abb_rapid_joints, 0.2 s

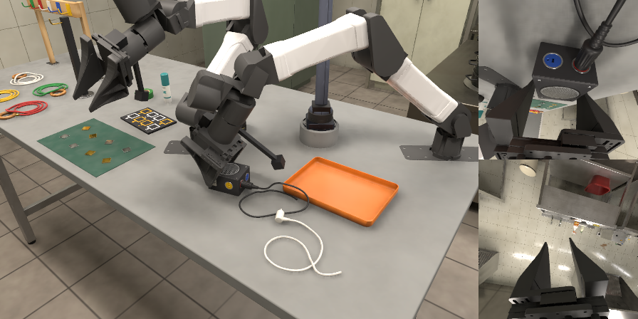R joints -34 -53 139 24 91 -26, 267 -468 219, 77 -54 -34, 39 82 -42, 40. L joints 70 52 53 49 72 -36, 218 -232 26, -16 -49 -86, 94 -35 3, 75. Camera 898 -97 488, -84 -11 -52, -11 99 -4
T_ROB_R: MoveAbsJ [-34.5,-52.8,139.2,23.8,90.6,-26.2], vmax, fine, tool0;
T_ROB_R: g_MoveTo 39.6;
T_ROB_L: MoveAbsJ [70.4,52.3,52.6,49.5,71.5,-36.5], vmax, fine, tool0;
T_ROB_L: g_MoveTo 74.8;

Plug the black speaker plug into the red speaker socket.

T_ROB_L: MoveAbsJ [70.4,52.2,52.6,51.0,71.5,-36.6], vmax, fine, tool0;
